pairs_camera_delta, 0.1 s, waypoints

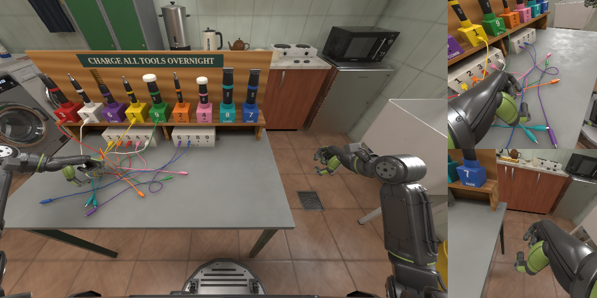R 338 60 559, -42 50 76, 28 -73 63, 17, tips 17 25 107, 17 69 107, 6 44 74, -10 40 66, -21 39 60. L -471 111 553, 41 77 48, -53 63 -56, 16, tips 17 -25 107, 17 -69 108, 6 -43 74, -10 -40 66, -22 -39 59. Base. Head 0 46. Camera 557, 0 -70 -72

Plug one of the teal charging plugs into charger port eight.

R: position x=+1 y=+0 z=+0 rotation rx=+0.0 ry=-0.1 rz=+0.1 grip=+1 thumb thumb_x=+0 thumb_y=+0 thumb_z=+0 index index_x=+0 index_y=+0 index_z=+0 middle middle_x=+0 middle_y=+0 middle_z=-1 ring ring_x=+0 ring_y=+0 ring_z=+0 little little_x=+0 little_y=+0 little_z=-1 | L: position x=-30 y=+25 z=-3 rotation rx=-0.1 ry=+6.3 rz=+6.7 grip=+1 thumb thumb_x=-1 thumb_y=+0 thumb_z=+0 index index_x=+0 index_y=-1 index_z=+0 middle middle_x=+0 middle_y=+0 middle_z=-1 ring ring_x=+0 ring_y=+0 ring_z=+0 little little_x=+1 little_y=+0 little_z=-1 | base forward=+0 left=+0 turn_left=+0.0 | head pan=-0.1 tilt=-0.1
